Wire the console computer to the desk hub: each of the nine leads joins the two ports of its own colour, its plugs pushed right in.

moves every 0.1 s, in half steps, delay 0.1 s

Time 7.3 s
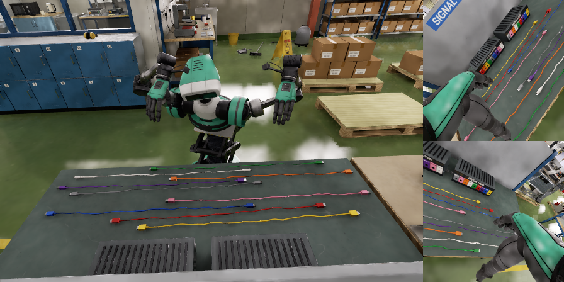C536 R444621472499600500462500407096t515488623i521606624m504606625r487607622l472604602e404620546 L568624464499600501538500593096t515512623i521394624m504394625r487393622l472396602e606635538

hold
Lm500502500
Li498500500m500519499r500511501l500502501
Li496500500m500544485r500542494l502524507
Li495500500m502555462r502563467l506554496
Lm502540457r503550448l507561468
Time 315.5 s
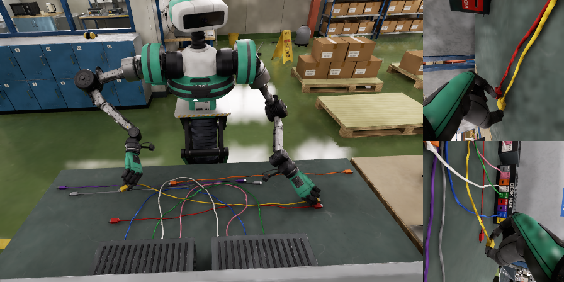C536 R405677417446570453565500424007t515532624i516563626m507545563r490544555l478542551e359596502 L599692406571571507490501600016t515476624i516434625m506457574r490460566l479461560e580645510

L504504499500490500500
Lt500496500i500504500
Lt500496500i500505500
Lt500496500
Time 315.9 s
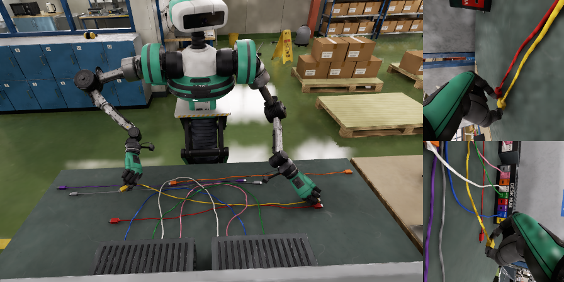C536 R405677417446570454565500424007t515532624i516563626m507545563r490544555l478542551e359596502 L599692406570570509486501599010t515472624i515437625m506457574r490460566l479461560e578646509

Lt500496500i501505500
Lt500496500i501505500
Lt500496500i501505500
Lt500496500i501504500
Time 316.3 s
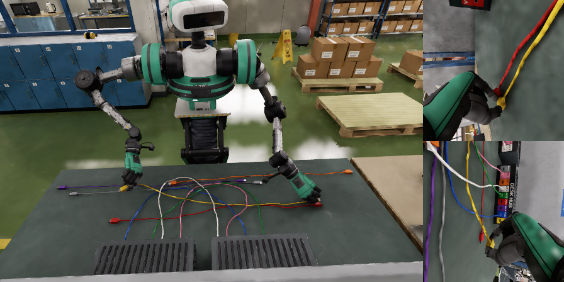C536 R405677417446570453565500424007t515532624i516563626m507545563r490544555l478542551e359596502 L599692406570570510486501599002t515467624i516443625m506457574r490460566l479461560e578646509

Lt500496500i501504500
Lt500496500i500504500
Lt500496500
Lt500496500
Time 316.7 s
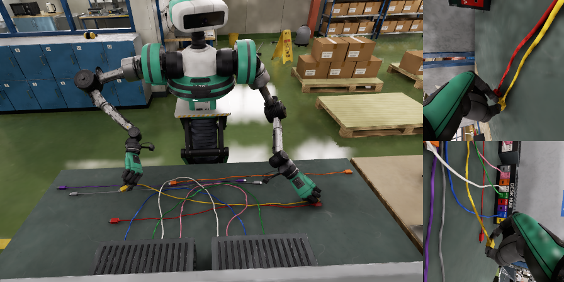C536 R405677417446570453565500424007t515532624i516563626m507545563r490544555l478542551e359596502 L599692406570570510486501599000t515462624i516447626m506457574r490460566l479461560e578646509

Lt500498499i501504498
Lt501494498i502509497m500500499r500500499l500500499
L496490501t501498498i501504498
L490478501t500507500i499493500
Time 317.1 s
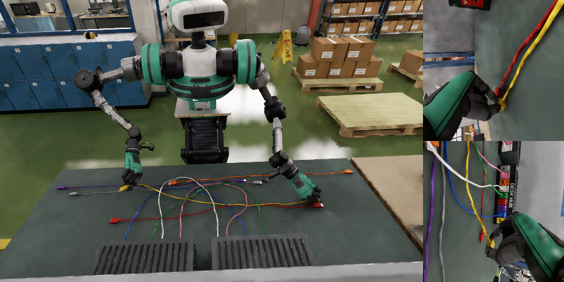C536 R405677417446570453565500424007t515532624i516563626m507545563r490544555l478542551e359596502 L599692406570570510486501599000t515462624i517447626m506457574r490460566l479461559e578646509

L487470497t500515500i498481500m500500501l500500501
L486470496t500516501i498480501r500500501
L490480498t500510500i499487500
hold
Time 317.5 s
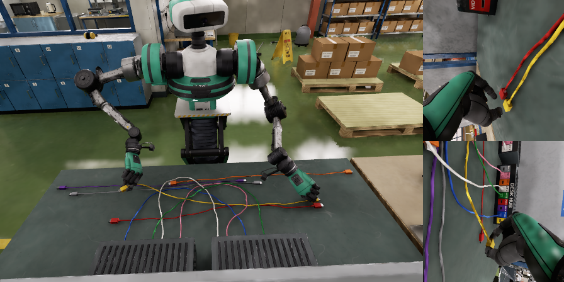C536 R405677417446570453565500424007t515532624i516563626m507545563r490544555l478542551e359596502 L597687406570571510486500599014t515474624i515433626m506457574r490460566l479461560e578646509

hold
hold
L489516509500498500500
L476532518
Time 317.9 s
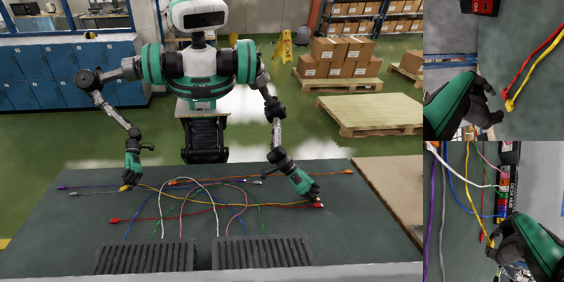C536 R405677417446570454565500424007t515532624i516563626m507545563r490544555l478542551e359596502 L596686406570571510486501599021t515478624i515428625m506457574r490460566l479461560e578647509

L479538518
L487534513
L496524514
L501512520
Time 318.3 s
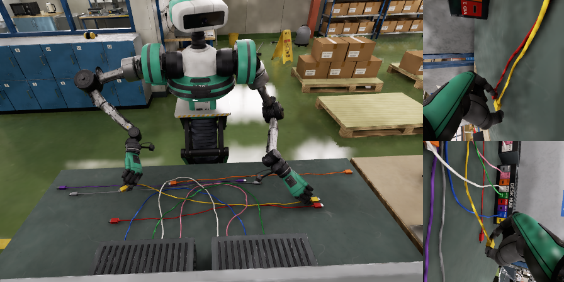C536 R405677417446570454565500424007t515532624i516563626m507545563r490544555l478542551e359596502 L592694409570570510485500599021t515478624i515428625m506457574r490460566l479461560e575648511

L503504526
L503500526
L502500514500504500500
L501500502501508502500
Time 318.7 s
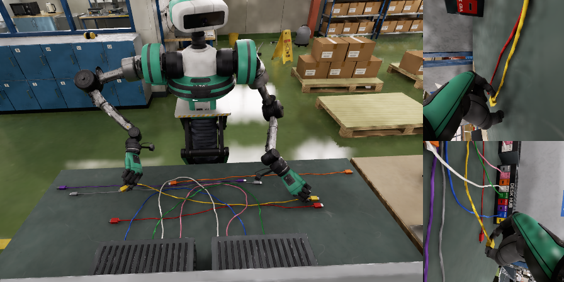C536 R405677417446570453565500424007t515532624i516563626m507545563r490544555l478542551e359596502 L593695414570571510485501599021t515478624i515428625m506457574r490460566l479461560e577647516

L502500496501508502500
L500498494500508500500
L500498494500508500500
L499500496500508500500
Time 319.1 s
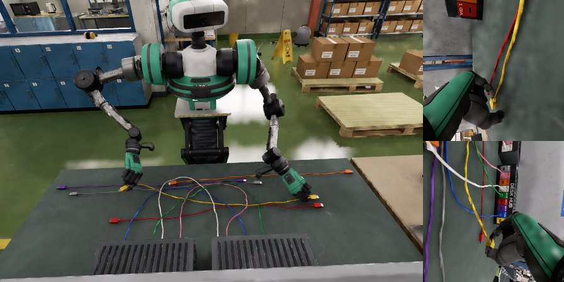C536 R405677417446570454565500424007t515532624i516563626m507545563r490544555l478542551e359596502 L593695413570571506491500600021t515478624i515428625m506457574r490460566l479461560e579646516

L500500497
hold
hold
L506498492500498500500t500498500i500502500
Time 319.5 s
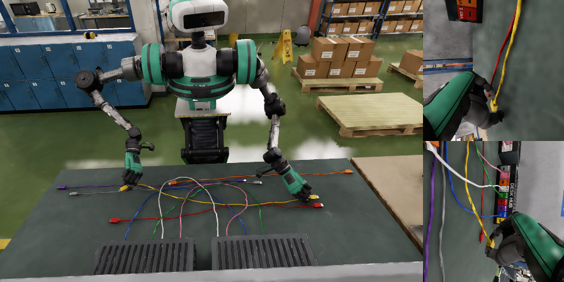C536 R405677417446570454565500424007t515532624i516563626m507545563r490544555l478542551e359596502 L593695413570571504494500600021t515478624i515428625m506457574r490460566l479461560e579646517

L511498485500496500500t501493499i501508499m500500498r500500498l500500499
L517498489500496500500t500498500i500503500m499500500r500500499
L520500496t500492499i500508499m500500499r500500498l501500498
L524500501t499502501i499497501m500500501r500500501l501500500
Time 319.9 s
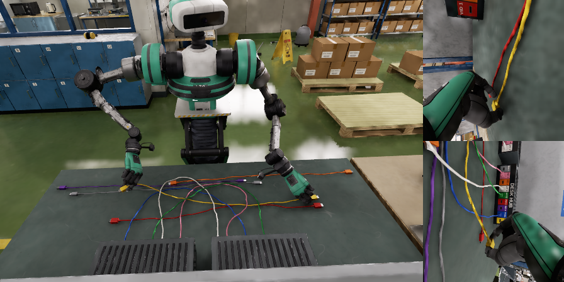C536 R405677417446570454565500424007t515532624i516563626m507545563r490544555l478542551e359596502 L596694411570571506492500600014t516474624i516433625m506457573r490460565l478461559e579646514

L523500502i500497500
L513500503l500500501
Lt500502500i500498500
L500500500
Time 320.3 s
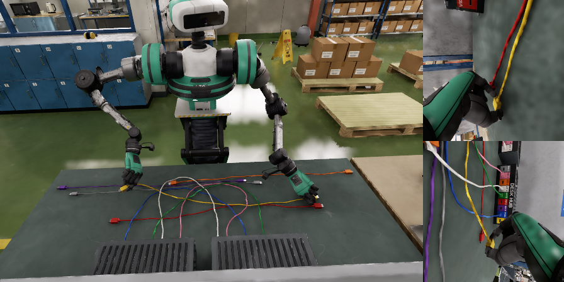C536 R405677417446570453565500424007t515532624i516563626m507545563r490544555l478542551e359596502 L599695411570571506492500600016t515475625i516431625m506457574r490460566l479461559e581645515

hold
hold
L500500500500496500500t500496500i499504500
L499500498500494500500t501494500i500505500
L497500497500492500500t500495500i500506500
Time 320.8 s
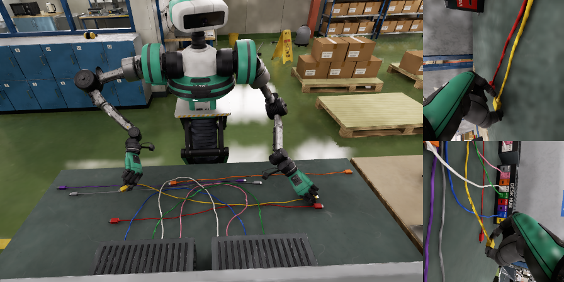C536 R405677417446570453565500424007t515532624i516563626m507545563r490544555l478542551e359596502 L599695411570571506491500600016t515475624i515431626m506457574r490460566l479461559e580645515

L497500497500492500500t500495500i500506500
L499500498t500496500i501506500
Lt500500499i500502500
Lt501494498i501508497m500500499r500500499l500500499
